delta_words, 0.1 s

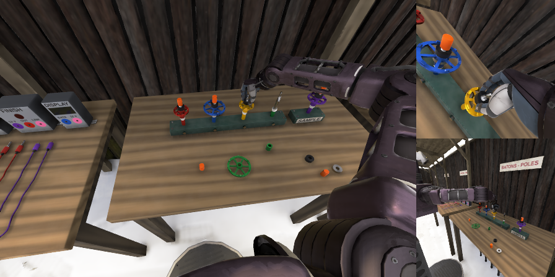R 152 424 522, 0 100 -1, -35 0 94, 21, tips 11 21 104, 20 55 105, 5 55 105, -8 33 50, -18 33 45. Base. Camera 561, 0 79 62, 100 0 0

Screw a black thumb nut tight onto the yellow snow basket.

R right 1 cw 9 close 15t504527490i498486495m500486494r500501498l500501498 B500500500
